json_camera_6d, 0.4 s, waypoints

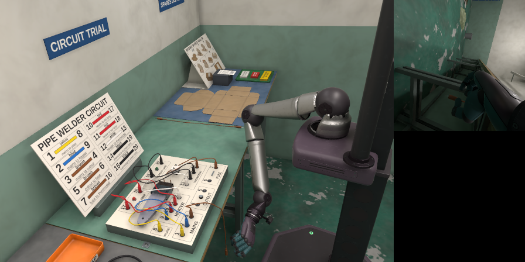R 137 465 1238, -78 60 19, 17 48 -86, 10, tips 17 29 106, 18 65 107, 6 44 74, -10 40 66, -21 39 60. Base. Camera 1591, -7 -86 -50
{"arm": {"position": [0.137, 0.465, 1.238], "rotation": [0.607, 0.634, 0.479, 0.171, 0.484, -0.858], "gripper": 0.010, "thumb": [0.017, 0.029, 0.106], "index": [0.018, 0.065, 0.107], "middle": [0.006, 0.044, 0.074], "ring": [-0.010, 0.040, 0.066], "little": [-0.021, 0.039, 0.060]}, "base": [0.000, 0.000, 0.000]}

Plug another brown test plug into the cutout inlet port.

{"arm": {"position": [0.115, 0.480, 1.241], "rotation": [0.607, 0.635, 0.478, 0.171, 0.483, -0.859], "gripper": 0.004, "thumb": [0.018, 0.034, 0.104], "index": [0.019, 0.058, 0.105], "middle": [0.006, 0.043, 0.072], "ring": [-0.010, 0.040, 0.063], "little": [-0.021, 0.039, 0.058]}, "base": [0.000, 0.000, 0.000]}
